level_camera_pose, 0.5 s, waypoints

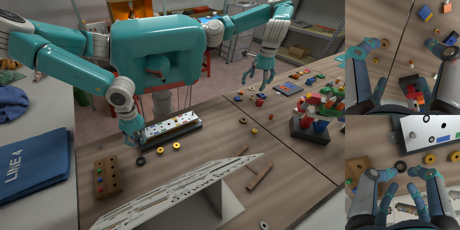R -149 465 371, 2 100 0, 84 -2 -54, 28, tips 0 -21 123, 21 0 123, 0 20 123, -20 0 123. L 365 391 626, -1 100 1, -1 -1 100, 94, tips 0 54 123, 54 0 123, 0 -54 123, -54 0 123. Base. Camera 576, -2 68 73, 100 3 0
R463616343502600500584498446028t500500500i500500500m500500500r500500500 L591598406499600501499499600094t500500500i500500500m500500500r500500500 B500500500

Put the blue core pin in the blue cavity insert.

R434621315500600501584500445028
